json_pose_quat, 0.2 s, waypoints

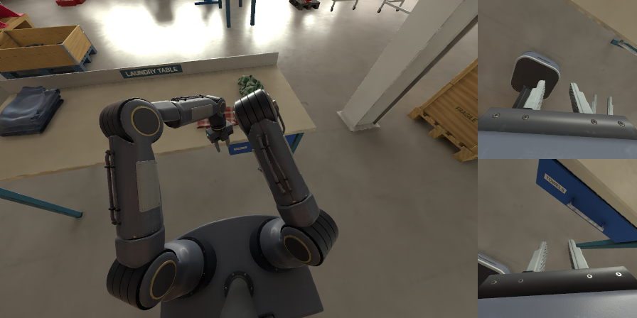R 457 -237 824, 58 2 -81, 53 -77 36, 36. L 510 -32 952, -13 -4 -99, 37 -93 -1, 43. Base. Head -12 57. Camera 42 -14 1570, 53 -11 -84, -20 -98 0
{"right": {"position": [0.457, -0.237, 0.824], "rotation": [0.093, 0.894, 0.326, 0.292], "gripper": 0.036}, "left": {"position": [0.510, -0.032, 0.952], "rotation": [0.010, 0.979, 0.191, -0.068], "gripper": 0.043}, "base": [0.000, 0.000, 0.000], "head": [-0.202, 1.002]}

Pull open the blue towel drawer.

{"right": {"position": [0.475, -0.257, 0.802], "rotation": [0.125, 0.859, 0.380, 0.319]}, "left": {"position": [0.506, -0.011, 0.959], "rotation": [0.010, 0.966, 0.254, -0.054], "gripper": 0.046}}
